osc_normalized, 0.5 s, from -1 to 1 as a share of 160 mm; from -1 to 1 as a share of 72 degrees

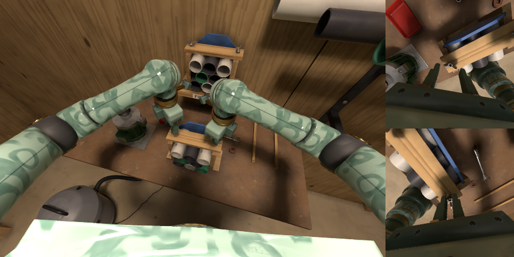R 414 -67 190, 1 0 -100, 82 -58 1, 13. L 452 99 210, -1 0 -100, -80 -60 0, 47. Base. Head 3 54. Camera 115 4 664, 59 3 -81, 5 -100 0

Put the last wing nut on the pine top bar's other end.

[0.000, 0.000, -0.053, 0.000, 0.000, 0.000, 1.00, 0.000, 0.000, 0.000, 0.000, 0.000, 0.000, 0.15, 0.000, 0.000, 0.000, 0.000, 0.000]
